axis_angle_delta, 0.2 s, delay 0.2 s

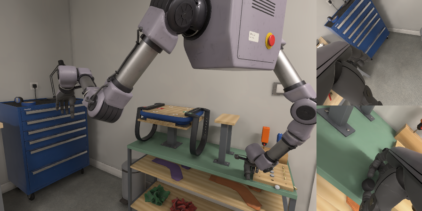R 102 -393 709, 0 0 -100, 51 -86 0, 15, tips 15 26 109, 23 68 110, 5 43 74, -11 40 66, -27 37 60. L 592 425 1066, 0 0 -100, -100 0 0, 96, tips 15 12 123, 26 -105 124, 5 -106 125, -16 -106 122, -40 -102 103. Base. Camera -359 530 1263, 82 -55 -17, -55 -83 2

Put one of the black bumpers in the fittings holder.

right position: 0.0 0.0 0.0; gripper: 0.9; thumb: 0.0 0.3 0.0; index: 0.0 -0.8 0.0; middle: 0.0 0.0 -0.1; ring: 0.0 0.0 -0.1; little: 0.0 0.0 -0.1
left position: 0.0 0.0 0.0
base: 0.0 0.0 0.0
